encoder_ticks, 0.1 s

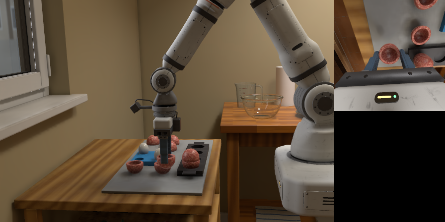R joints -7 22 123 0 34 6, 487 54 95, 1 0 -100, 2 -100 0, 52. Torso joints 556. Base. Camera 267 1190 440, 18 -97 -18, -98 -18 -4
1966,2303,3448,2047,2435,2115,52,556,0,0,2048

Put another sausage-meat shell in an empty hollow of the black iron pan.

2020,2242,3460,2048,2484,2015,51,556,0,0,2048
